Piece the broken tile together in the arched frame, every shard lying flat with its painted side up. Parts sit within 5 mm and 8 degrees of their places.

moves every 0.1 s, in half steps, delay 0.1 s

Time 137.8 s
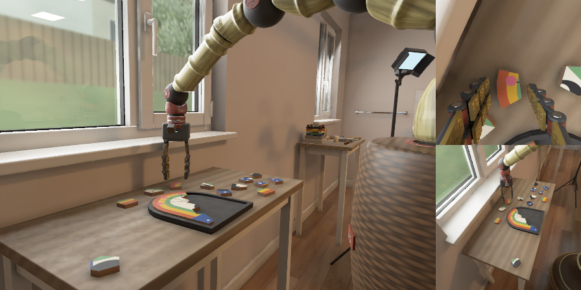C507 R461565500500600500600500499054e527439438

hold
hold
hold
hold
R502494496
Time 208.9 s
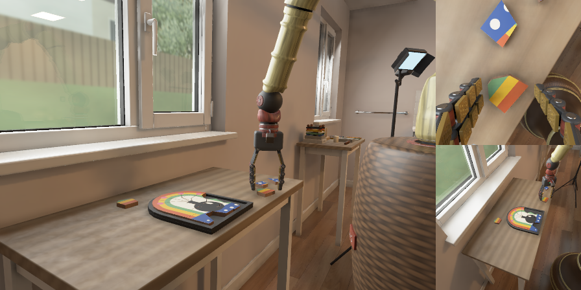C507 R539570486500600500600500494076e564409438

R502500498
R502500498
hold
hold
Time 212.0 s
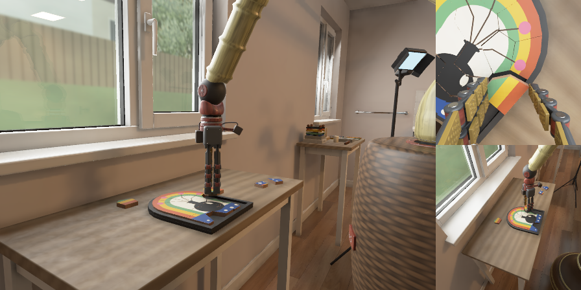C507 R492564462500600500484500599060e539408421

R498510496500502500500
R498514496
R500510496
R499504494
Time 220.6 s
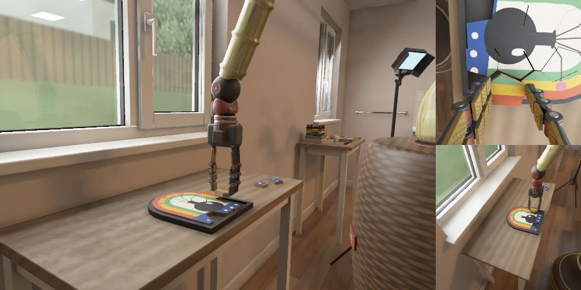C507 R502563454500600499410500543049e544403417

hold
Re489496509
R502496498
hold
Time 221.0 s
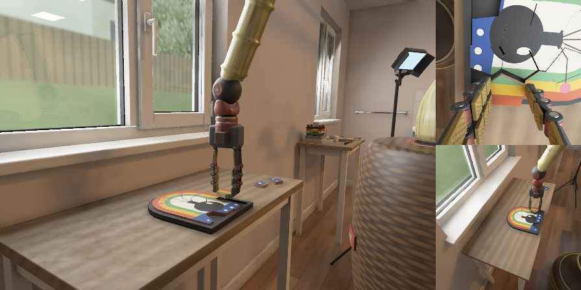C507 R503563454501600500409501541049e544403418

hold
R502504496500498502500
R502510496
R502512496
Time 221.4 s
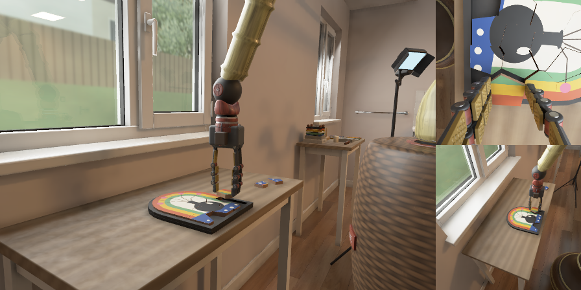C507 R503564454500600500409500541049e544403418

R500510498
R500506496
R499502494
R500498496
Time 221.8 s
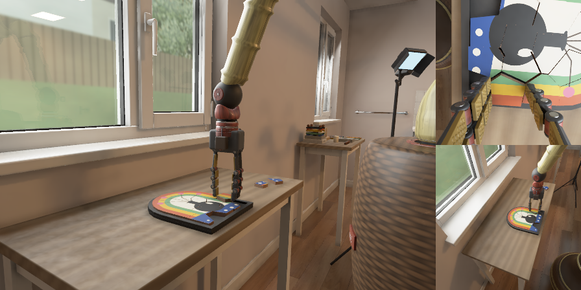C507 R503567454500600499409500541049e543405419

R500502498
R500502500
R498500502
hold
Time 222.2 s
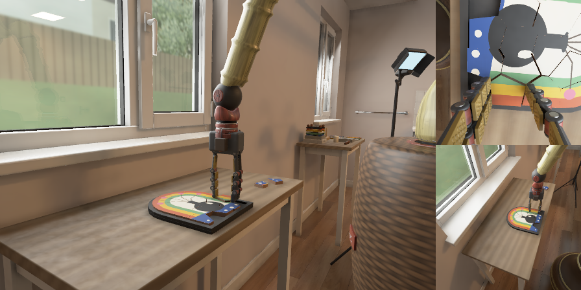C507 R503568454500600499409500541049e542406419

hold
hold
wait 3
R500496496
hold
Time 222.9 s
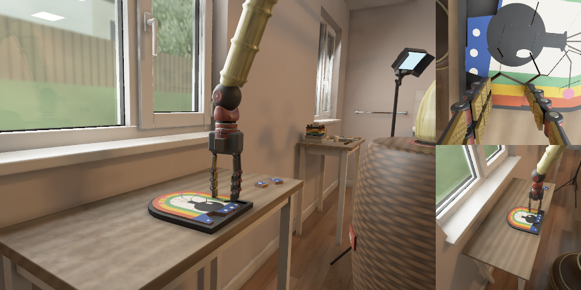C507 R503568454500600500409500541049e542406419

hold
hold
R502498498500500500510
R502498498500500500507
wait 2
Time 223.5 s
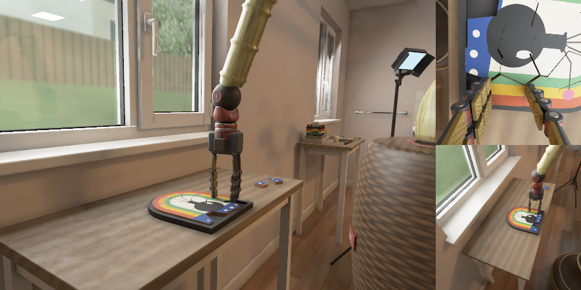C507 R503568454500600499409500541049e542406419

hold
hold
hold
hold
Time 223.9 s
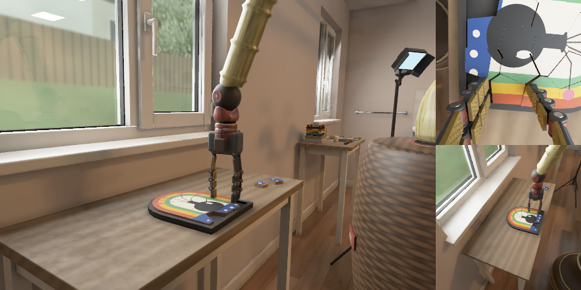C507 R503568454500600499409500541056e542406419

R502482500
R506468503502502500494
R516458521502504500500
R529462538500506500500
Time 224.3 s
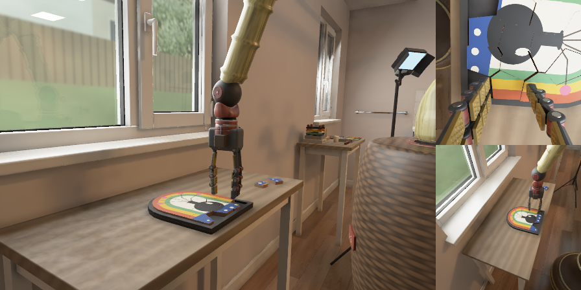C507 R503564455500600500409500541050e543404418

R548474566500508500500
R562488589500512500500
R571496602500514498500
R571496604500514498500
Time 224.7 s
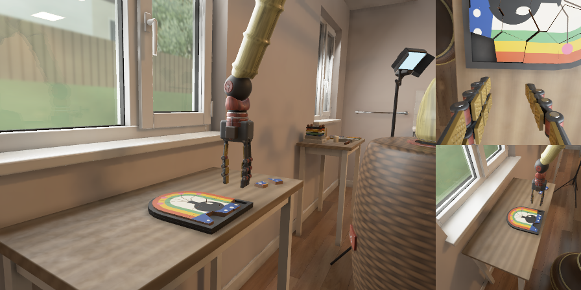C507 R513560469500600500412500547050e550402424

R571496602500512500500
R571498600502514500500
R571500600502514500500
R569504599502514498500
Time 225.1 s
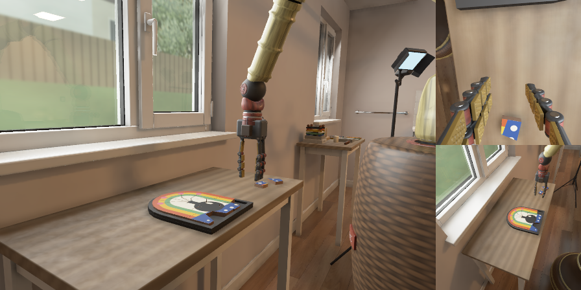C507 R527560491500600499417500555050e559405435

R561510585502512498500
R550516568502510498500
R532514545502508500500
R520510528
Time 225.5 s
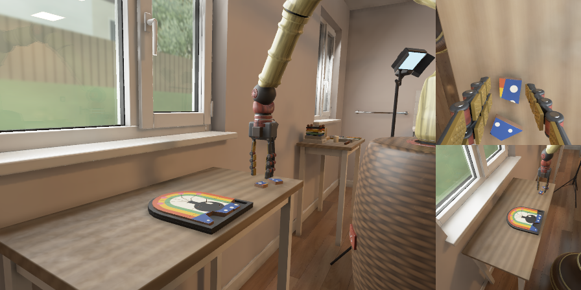C507 R538563507500600499421501562050e566412445

R509504511502502500500
hold
hold
hold
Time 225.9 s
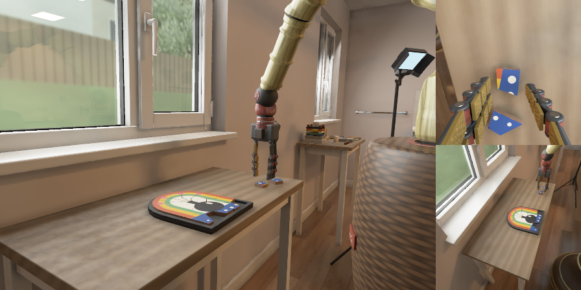C507 R539565510500600499422500563050e567414447

R502508498
R502520498
R502524496
R500518498
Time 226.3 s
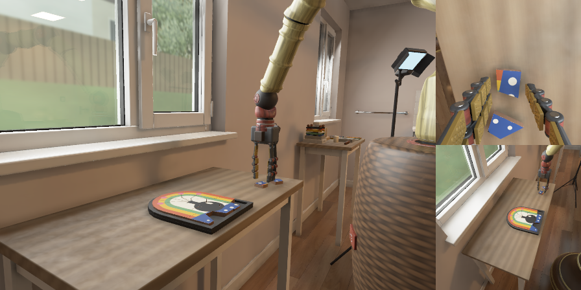C507 R540568510500600499422501563050e566416448

R500510498
R502506496502502500481
R502500498
R502500498500500500500
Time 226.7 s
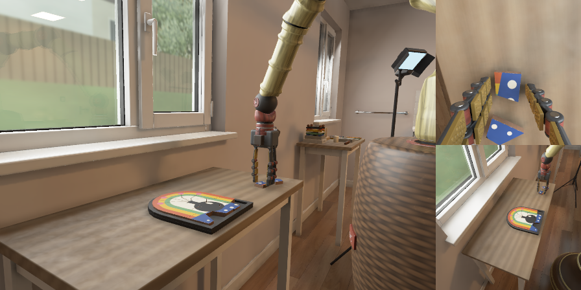C507 R540571510500600500423500564050e566418449

hold
hold
hold
hold
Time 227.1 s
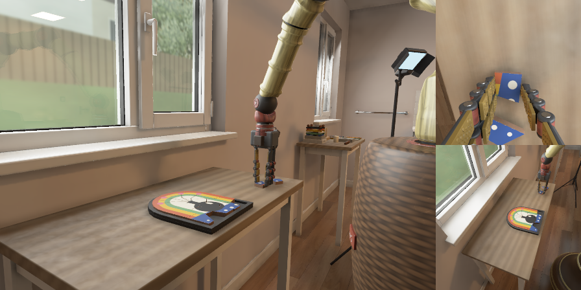C507 R540571510500600499423501563036e566418449

R502496496502500500494
hold
R500496496500500500500
R500496498
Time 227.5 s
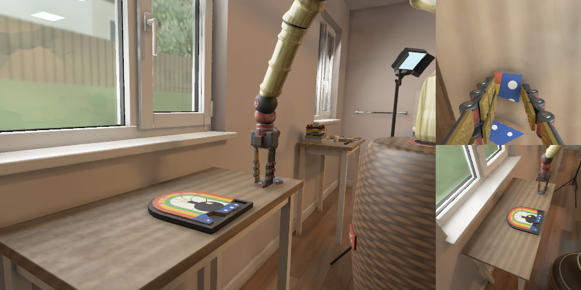C507 R540571510500600500423500563036e566418449

hold
hold
R502480496500502500500
R499464492500508500500
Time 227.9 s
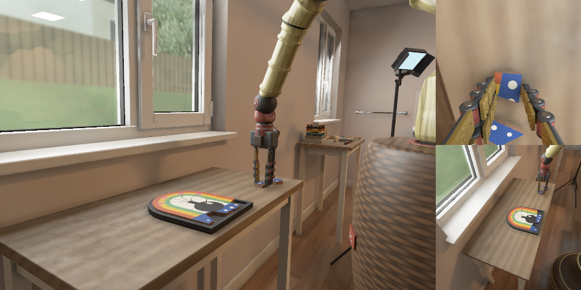C507 R539571510500600500423501563036e566418449

R494450482502522500500
R489450467500540500500
R479456448500562500500
R472468434500582502500
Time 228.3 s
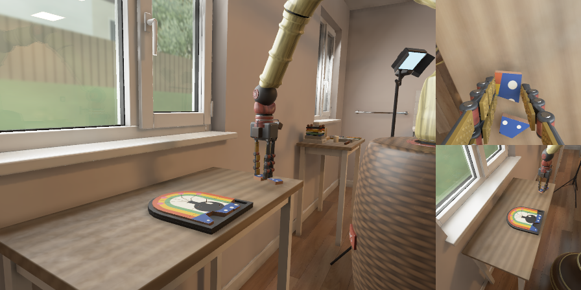C507 R538562506500600500437500577035e566412445

R470482426500594502500
R469492424498596502500
R467496424498596500500
R467498424498596500500
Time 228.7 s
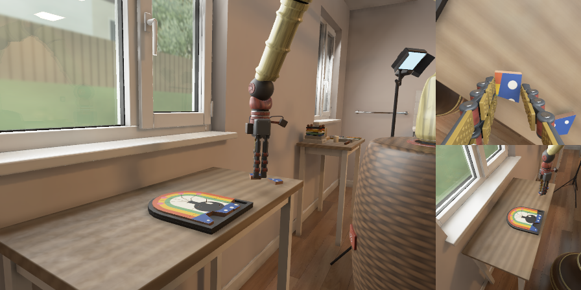C507 R531559490500600500504500600036e562404435

R467496422498596500500
R469496422498596502500
R469496424500596502500
R469498424500596502500
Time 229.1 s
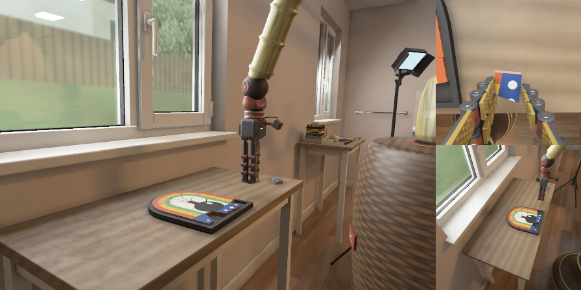C507 R525559476500600500558500581036e559402429

R469498424498596502500
R467496424498596502500
R469498424498598500500
R470500426500596500500
